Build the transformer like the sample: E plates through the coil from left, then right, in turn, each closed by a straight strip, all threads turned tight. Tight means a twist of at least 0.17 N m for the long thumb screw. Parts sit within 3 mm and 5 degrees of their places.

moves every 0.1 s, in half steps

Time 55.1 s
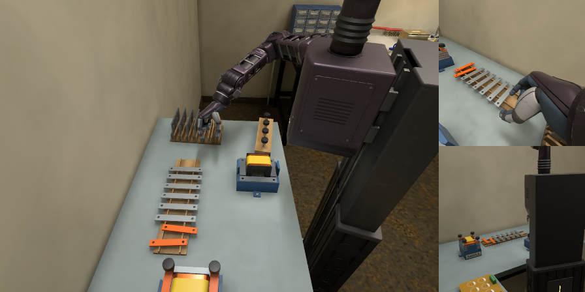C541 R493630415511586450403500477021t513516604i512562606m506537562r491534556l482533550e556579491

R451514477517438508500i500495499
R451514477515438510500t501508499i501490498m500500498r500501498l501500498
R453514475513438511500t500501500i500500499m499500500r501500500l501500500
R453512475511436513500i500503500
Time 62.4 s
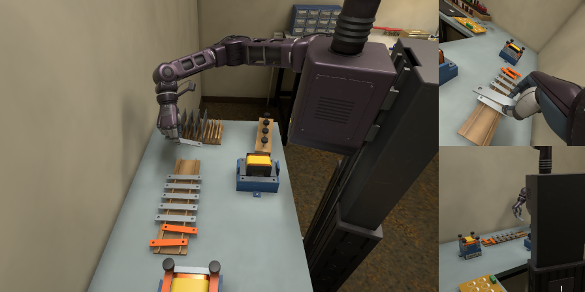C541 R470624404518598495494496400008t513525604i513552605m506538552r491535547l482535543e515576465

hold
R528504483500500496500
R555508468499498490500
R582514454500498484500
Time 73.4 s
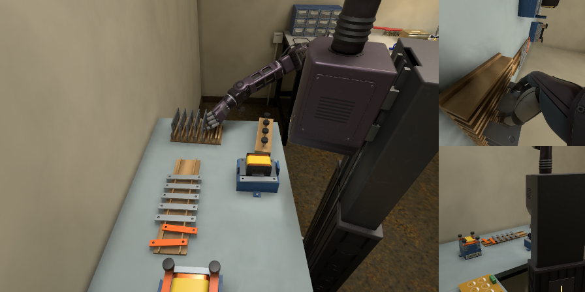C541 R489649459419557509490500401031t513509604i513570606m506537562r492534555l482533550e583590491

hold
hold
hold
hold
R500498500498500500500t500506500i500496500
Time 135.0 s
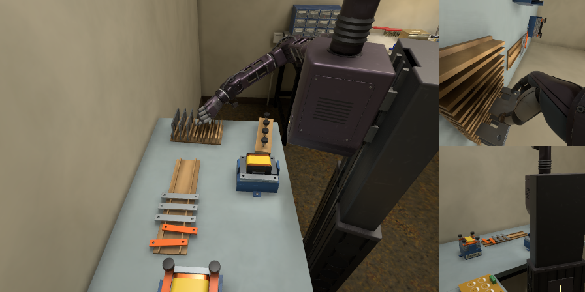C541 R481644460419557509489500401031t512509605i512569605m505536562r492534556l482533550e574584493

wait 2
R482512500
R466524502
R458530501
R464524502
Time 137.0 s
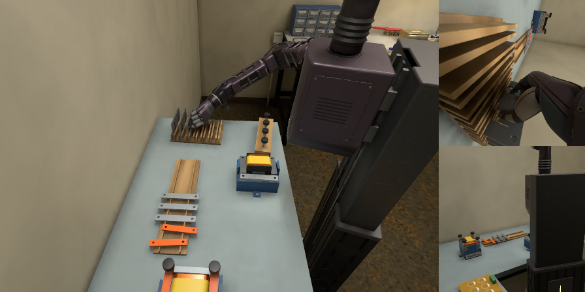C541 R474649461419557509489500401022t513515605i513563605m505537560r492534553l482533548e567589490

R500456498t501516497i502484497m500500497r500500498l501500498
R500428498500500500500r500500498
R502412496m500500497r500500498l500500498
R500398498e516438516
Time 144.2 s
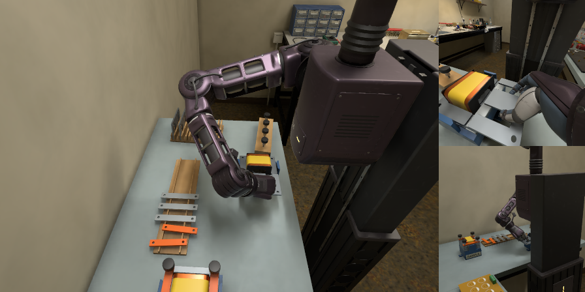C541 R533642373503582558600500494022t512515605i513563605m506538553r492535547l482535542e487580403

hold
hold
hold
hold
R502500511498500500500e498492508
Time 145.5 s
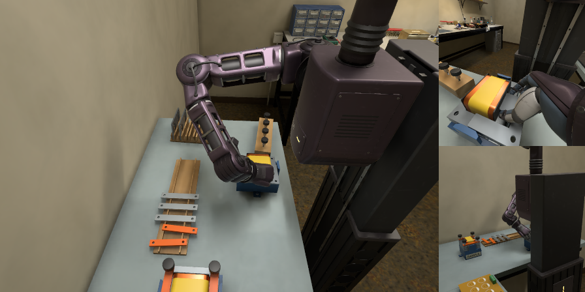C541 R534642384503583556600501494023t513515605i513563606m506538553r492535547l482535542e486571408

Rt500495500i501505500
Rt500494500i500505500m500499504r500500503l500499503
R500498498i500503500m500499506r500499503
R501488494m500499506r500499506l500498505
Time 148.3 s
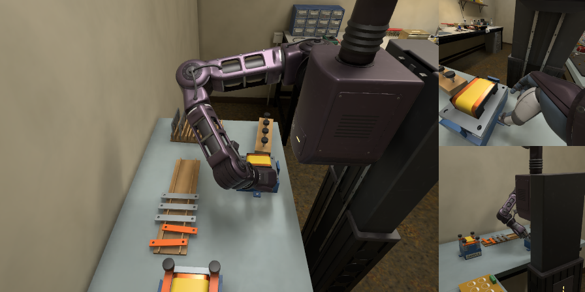C541 R533635375503582557600500495030t513510604i513568606m506536562r492533556l482533550e486572403

R499432484
R502458492
R501482496
R502498498
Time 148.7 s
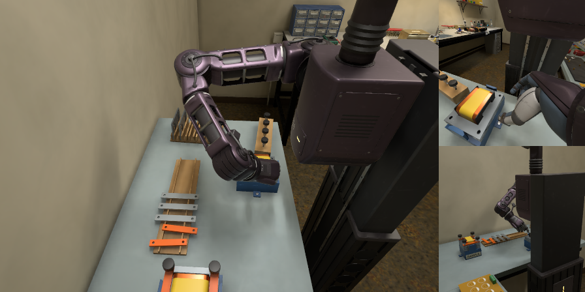C541 R533626373503582557600500495030t513510604i513568606m506536562r492533556l482533550e485566402

hold
hold
R480504500498514500500t500505500i500495500e499494524
R455508502494530501500e497476546
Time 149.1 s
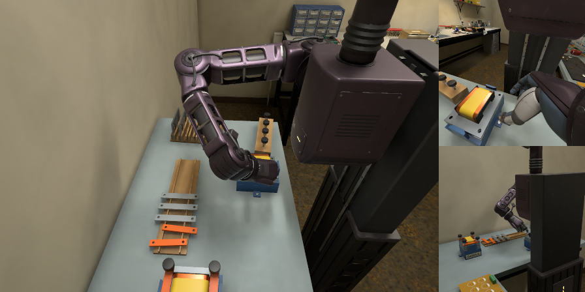C541 R532626372505582557600500492028t513511604i513567606m506536562r492533556l482533550e485566403

R426512504487546502500t500505500i500495500e499462571
R409514505485556503500t500504500i500495500e504474584
R399514505483562505500t500504500e511490592
R399520505484564507500t500501500
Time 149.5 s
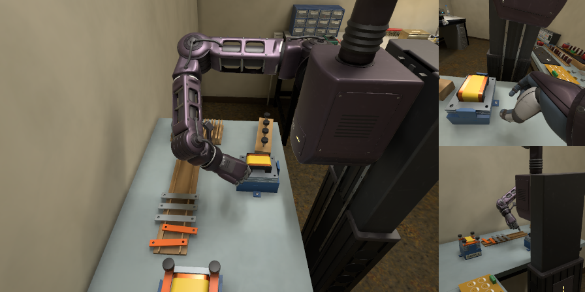C541 R513630373524588541588499453018t513517604i513560606m506536562r492533556l482533550e486561419

R401518507486564510500t500505499i500493498m500500499r500500499
R403518506486564511500t500502500i500499500m500500501
R403518506487564514500i500501500m500500501
R402518504489564514500e524522557
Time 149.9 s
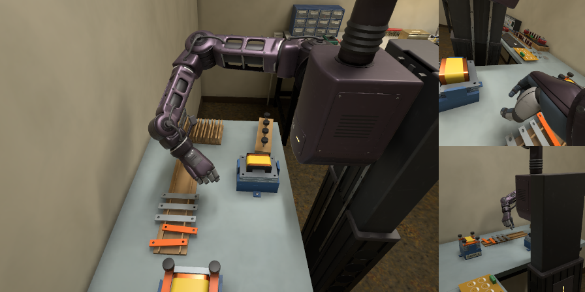C541 R494634374531593521559498420015t513519604i513559605m506536563r492533555l482533550e490564433

R404516504491564515500r500500501
R406518504491566517500
R408516503493564517500
R412518502495560517500
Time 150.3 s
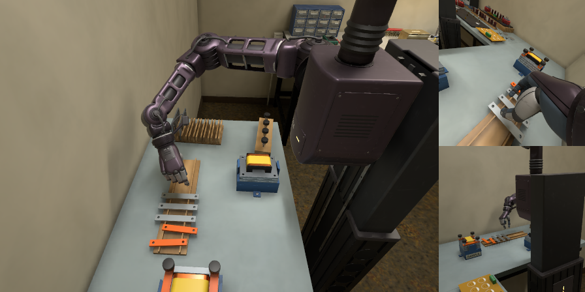C541 R475637375526596502520497402016t513519604i513559605m506536563r492533556l482533550e494568441

R427522500497552514500
R445532498498542512500
R474544495498524508500
R495548495501510506500
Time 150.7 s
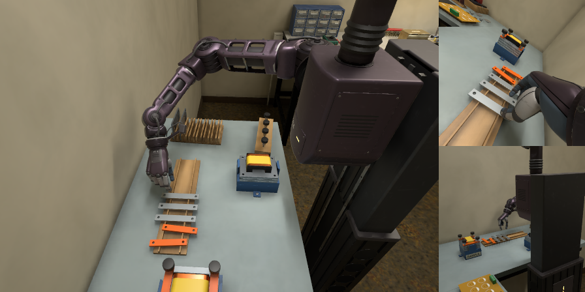C541 R465644375520598495496496400016t513519604i513559605m506536563r492533556l482533550e495571442

R505536495502504502500
hold
hold
hold
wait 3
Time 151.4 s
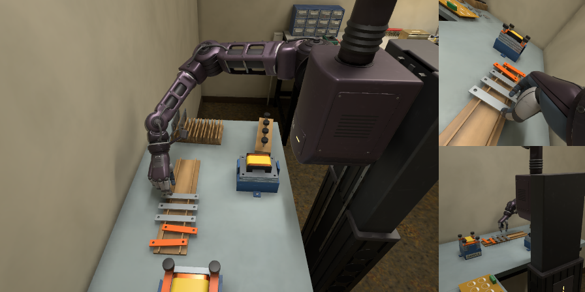C541 R465648375519598496494497400016t513519604i513559605m506536563r492533556l482533550e495573442

R505518497
R509536496
R511544494
R509538496
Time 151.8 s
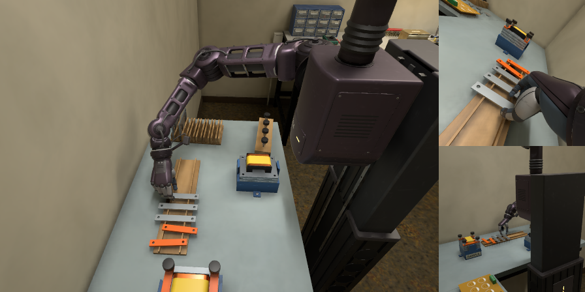C541 R467654374519598496494497400016t513519604i513559605m506536563r492533556l482533550e495577441

R507524497
hold
hold
Rt500505500i500496500
hold
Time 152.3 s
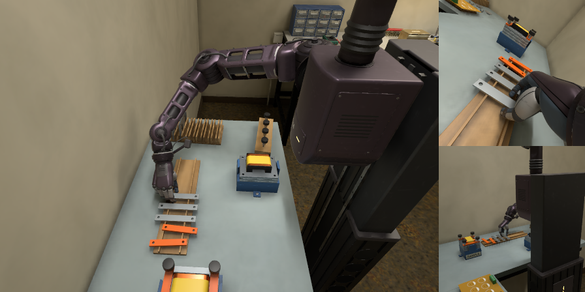C541 R467656374519598496494497400014t513520604i513558605m506536563r492533556l482533550e495579440

R502500498498500500500t500505500i500496500
Rt500504500i500496500
R502500498500500500500t500504500i500496500
Rt500502499i500498499
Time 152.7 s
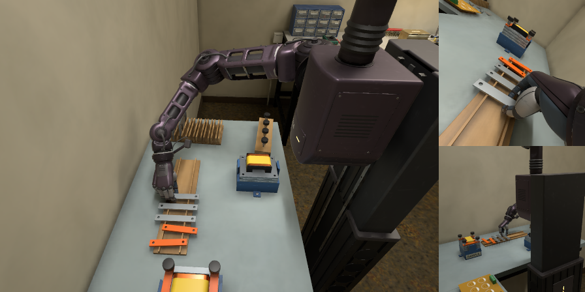C541 R467656374519598495494496400008t513524605i513555606m506536563r492533556l482533550e495579440

Rt500507498i501492498m500500498r500501498l500500499
Rt501513496i502487496m500500497r500500497l500500498
Rt501514495i502486495l501500498
Rt501515495i502486495m500500497r500500498l501500498
Rr500500498l501500498
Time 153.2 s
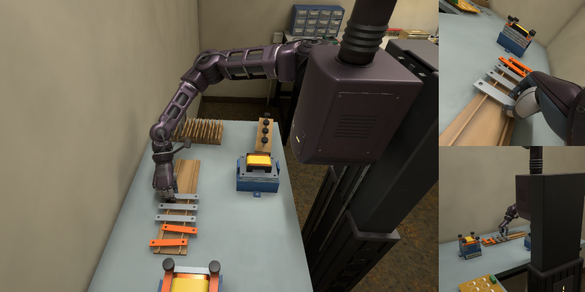C541 R467657374519598495495496400006t513526604i513553605m506537559r492534553l483533547e495579440

Rm500500497r500500498l500500498
Rr500500498l500500498
hold
R500494498m500500497r499500498l500500498
R500474498
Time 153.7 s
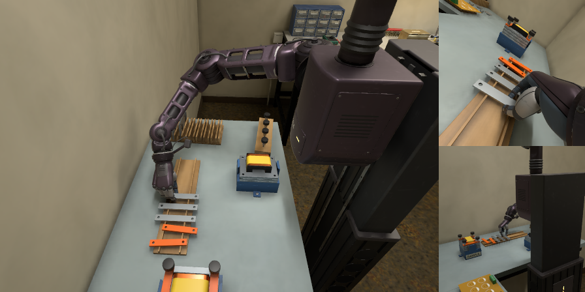C541 R467656374519598495494496400006t513526604i513553605m506537555r492533550l482533544e495579440

R502450498
R502424498m500501498r500501499l500501499
R502410498
R502400498
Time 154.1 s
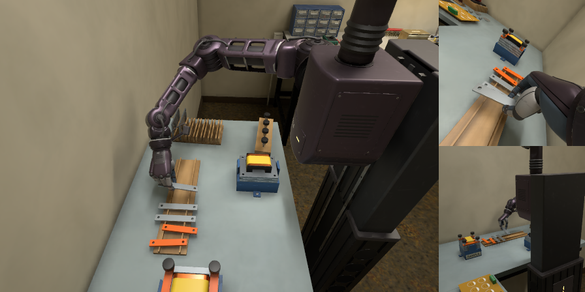C541 R467641374519598495494496400007t512526604i513553605m506538553r492534548l482534543e495570443

R502402498
R500412498r500501499l500501499
R500426498
R502454498
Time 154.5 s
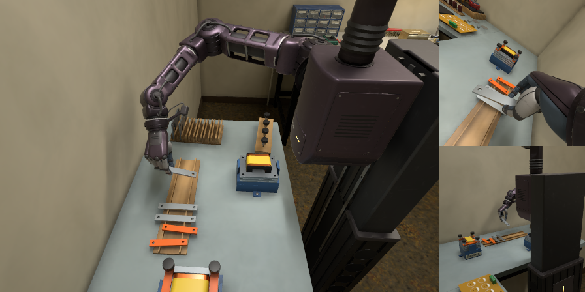C541 R467626374519598495494496400007t512526604i513553605m506538553r492535548l482535543e496559446

hold
hold
Rt502515496r500501499
hold
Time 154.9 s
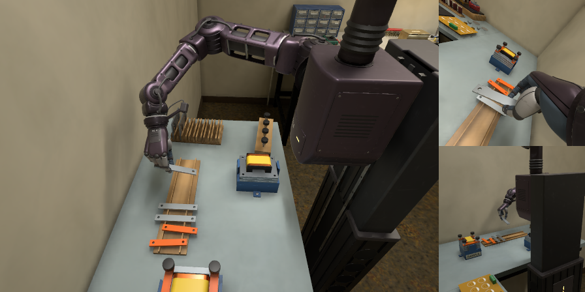C541 R467624374519598495494496400007t512526604i513553605m506538553r492536547l482535542e497557447

R502494492494500501500
R499484482481502504500
R495470473466506510500
R488456469452512515500
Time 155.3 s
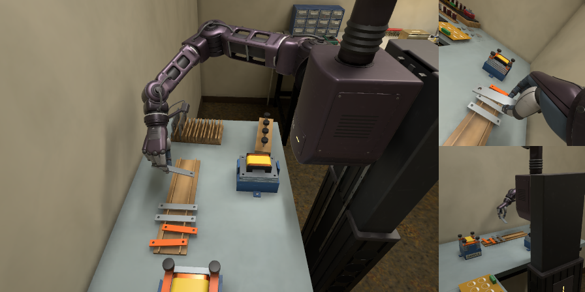C541 R466620370515597480493481402007t512526604i513553605m506538553r492536547l482535542e498560449

R475446473447522520500
R462442485448532525500
R451448503458540527500
R443458524468550527500
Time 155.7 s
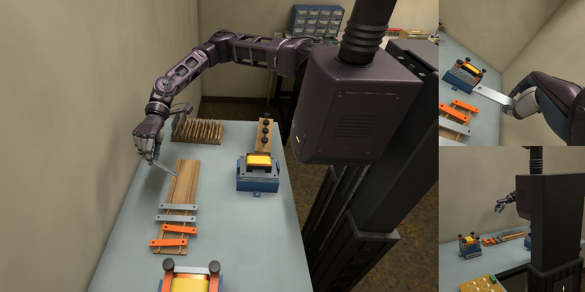C541 R457609368490586450478449417007t512526605i513553605m506538553r492536547l482535542e505569457

R442476546484556521500
R448496568497558514500
R462516580511554506500
R482534584521546496500
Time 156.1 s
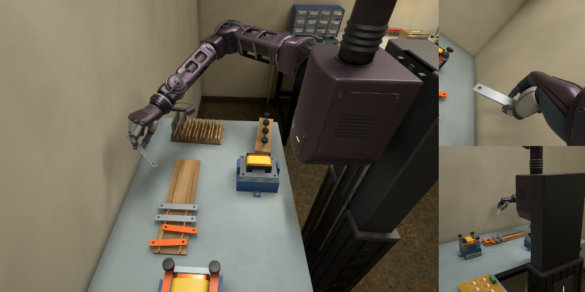C541 R447609379467583455457445429007t512526605i513553605m506538553r492536547l482535542e511564464

R506546585529536485500
R527552581533526478500
R538548566531516477500
R538538548525506478500
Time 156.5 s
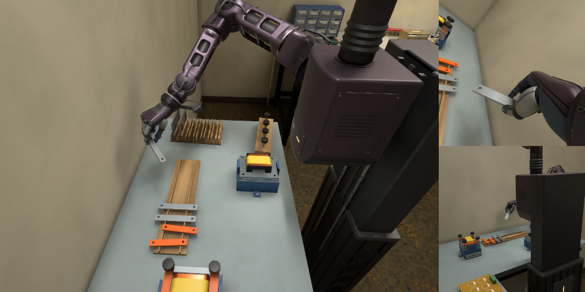C541 R452620397472594480436467430007t512526605i513553605m506538553r492536547l482535542e512546462

R537528531520500481500e505478497
R536524525516498483500e513494509
R539522522514496482500e514506513
R539518518512494482500e514502513
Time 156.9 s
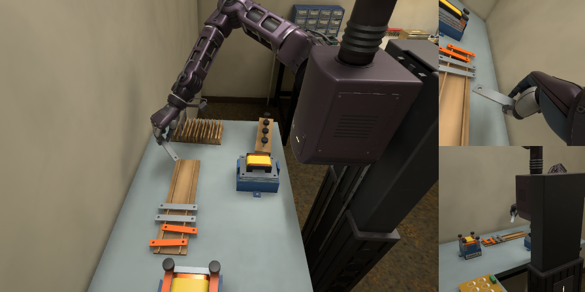C541 R459625403484598490434482427007t513526605i513553605m506538553r492536547l482535542e514543463

R541514512509492483500e514504513
R542516512509492483500e517504516
R544516515509492483500e516504513
R556514515510486480500e518502514
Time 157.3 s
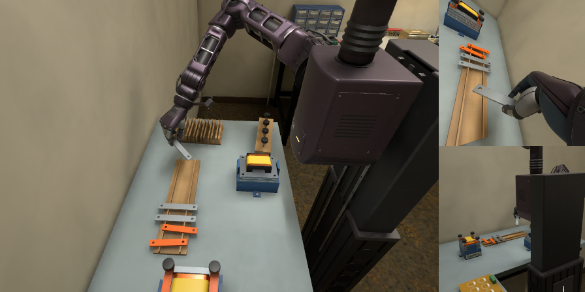C541 R467628407495600496437494423007t513526605i513553605m506538553r492536547l482535542e517545466

R571514514509480473500e524512521
R588512511506474469500e542536537
R598506509500470465500e555556545
R605496506496464467500e557564541
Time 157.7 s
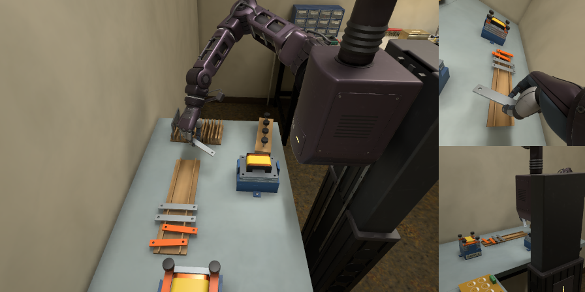C541 R485630410517599499452508413007t513526605i513553605m506538553r492536547l482535542e524550472

R607488504490460468500e556558535
R606478500486458469500e552546528
R602470499481458470500e543532520
R592466497479460474500e534518513
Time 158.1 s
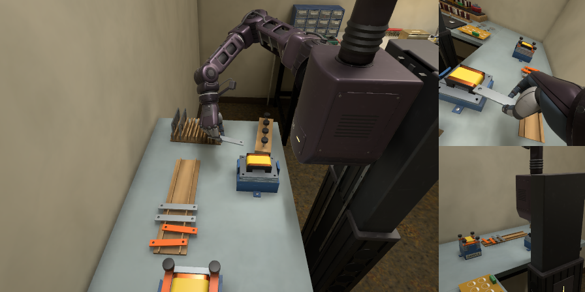C541 R506625410537593497480505402007t513526605i513553605m506538553r492536547l482535542e534560478

R572468495477468479500e527506509
R546486495484480487500
R521518496493490495500
R509546498498496498500
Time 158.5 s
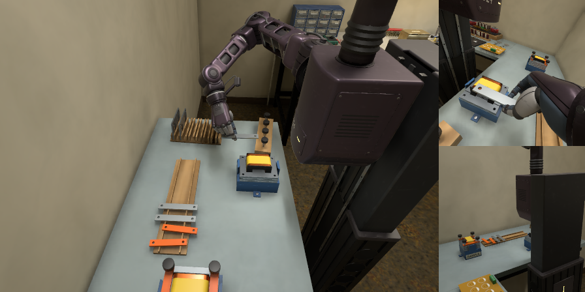C541 R515625409544590494492496400007t513526605i513553605m506538553r492536547l482535542e537561479

R503562494
R503562493
R506554491t503516495i502487496
R505538493
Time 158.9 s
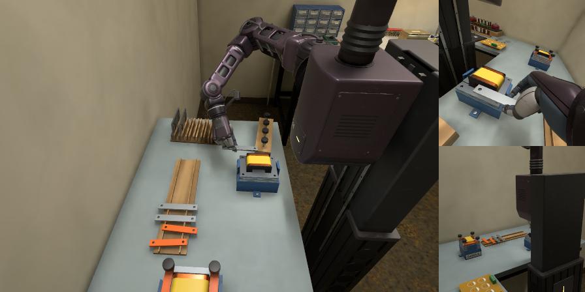C541 R516637408544589494493497400007t513526605i513553605m506538553r492536547l482535542e533566478

hold
R502504498
hold
hold
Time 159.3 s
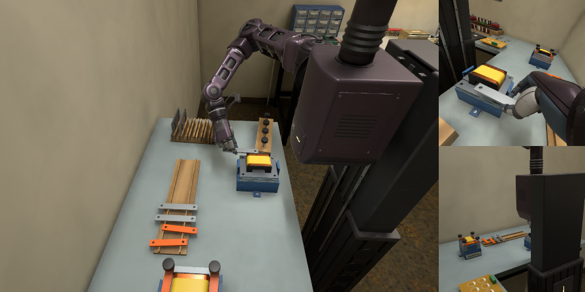C541 R516638408544590494493497400007t514526604i513554605m506538553r492536547l482535542e532567477

Rt501514495
hold
hold
R502510492500498500500
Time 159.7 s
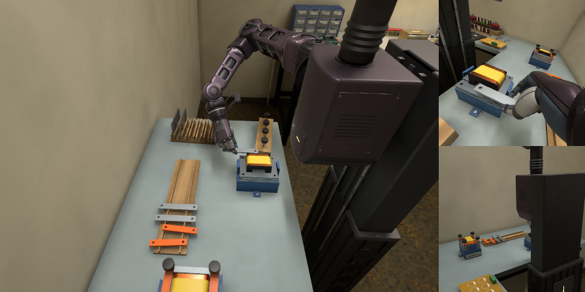C541 R516638408544590494493497400007t514526604i513554605m506538553r492536547l482535542e532567477

R505522487500494500500
R507528487500494500500
R504524489t501511497i502489497
R501514494t500504499i500496499
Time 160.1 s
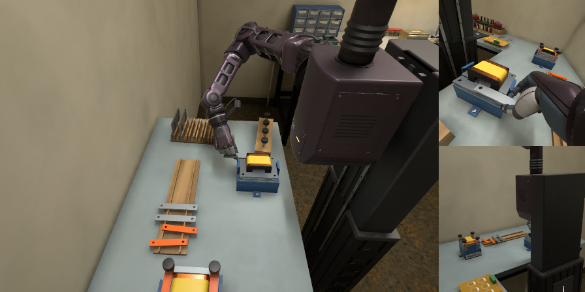C541 R517643406544589495496496400007t514526604i513554605m506538553r492536547l482535542e529569476

R500506498t500499500i500501500
Rt500497500i500503500
Rt500495500i500504500
hold
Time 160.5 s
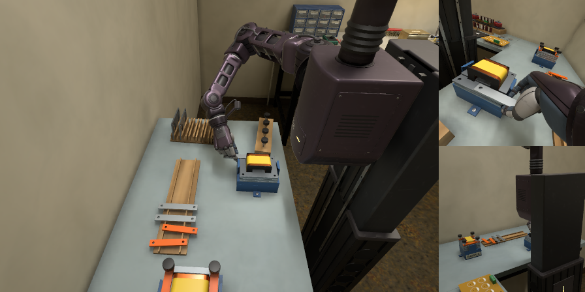C541 R517643407544590495495496400013t513522604i513557605m506538553r492536547l482535542e529570475

hold
Ri500503500
hold
Ri500503500
hold
Ri500504500
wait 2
R503498496i499504501
R503486496i499505501
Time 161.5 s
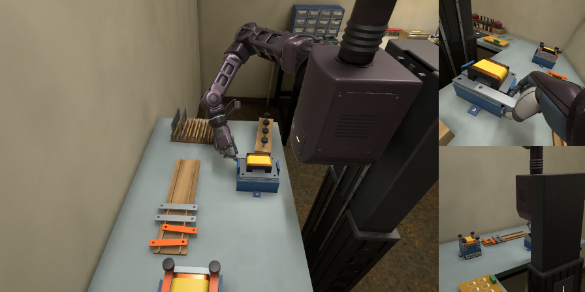C541 R517644407544590495495497400015t513520604i513558604m506538553r492536547l482535542e529570475

R498476498
R479474502i500505501
R458480508i500505501
R437492521i500499500m500499503r500500501l500500502
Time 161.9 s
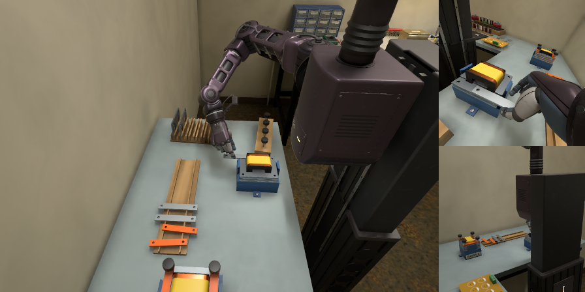C541 R513639407544590495495496400017t513520604i512563606m506538553r492536547l482535542e529568476

R428500527i500497500m500500505r500498505l500499502
R441512521m500500505r500499504l501498505e472506485
R465520512t499499500m499500505r500499506l500499503e474504485
R493524503m499500504l501498503e491506494
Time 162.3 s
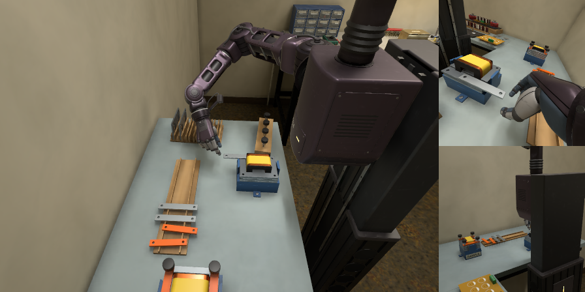C541 R502641412545589495496496400016t513520604i512560606m506537559r492534552l482533547e524569473

R513518498m500499503r500499503l500499502
R533510496m500500502
R548502495r500500501l500500501
R554500494l500500501
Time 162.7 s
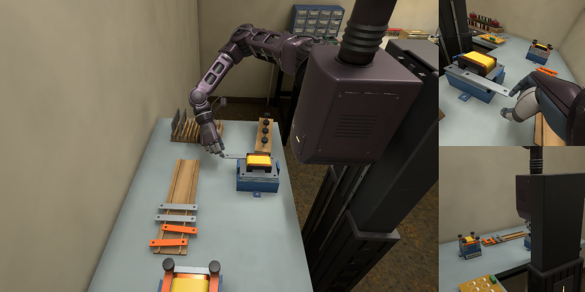C541 R506644412544590495495496400016t512519604i512560606m505536562r492534555l482532549e526570474

R554500494m500500501
R547500497
R541498498500498500500l500501501
R529498497
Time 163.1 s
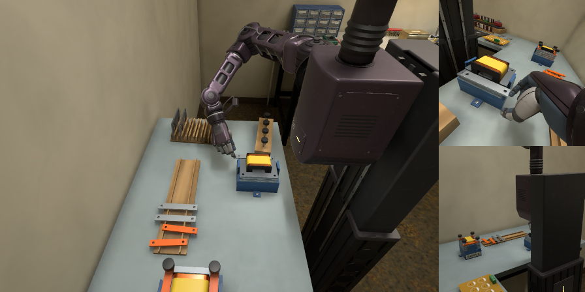C541 R516644411544590495496496400016t512519604i512560606m505536562r492534555l482532549e532570477

R517500495
R507500497
R500498498
R488488500
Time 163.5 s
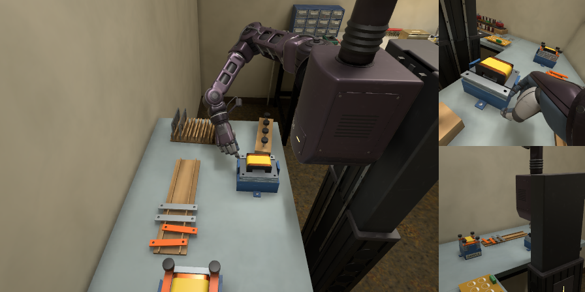C541 R518644411544590495496496400016t512519604i512560606m505536562r492534555l482533550e533570477

R475474501e492484498
R470456507
R475442512
R488438512
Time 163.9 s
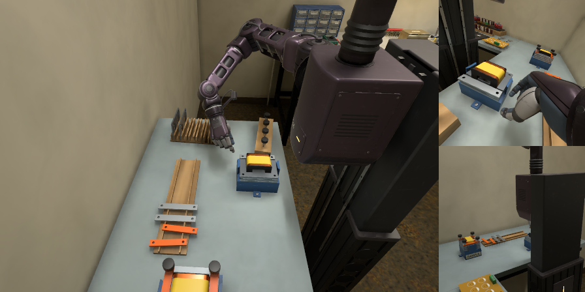C541 R513636413544590495496496400016t512519604i512560606m505536562r492534555l482533550e533566478

R498446510
R501468504
hold
hold
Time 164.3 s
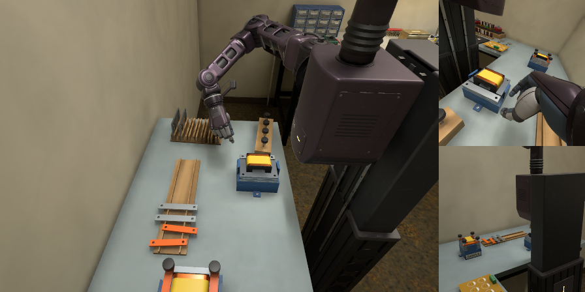C541 R513629414544590495496496400016t512519604i512560606m505536562r492534555l482533550e536564479

hold
hold
B499500499
B492498492
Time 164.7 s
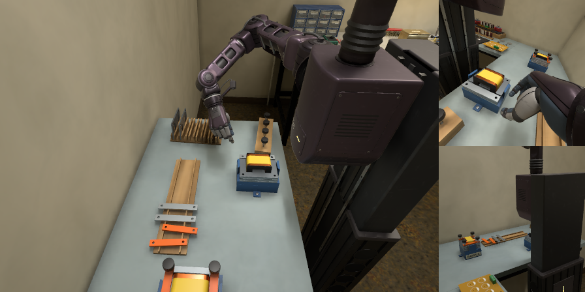C541 R513629414544590495496496400016t512519604i512560606m505536562r492534555l482533550e536564479

B479496478
B463494463
R514496500 B451493451
B443493444
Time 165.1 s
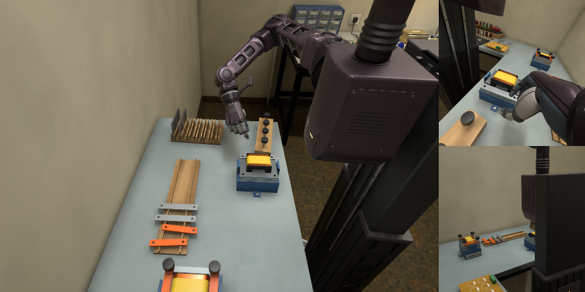C541 R531629421544589491487496401016t512519604i512560606m505536562r492534555l482533550e561564484

B441493442
B444493445
B452493452
B465495464
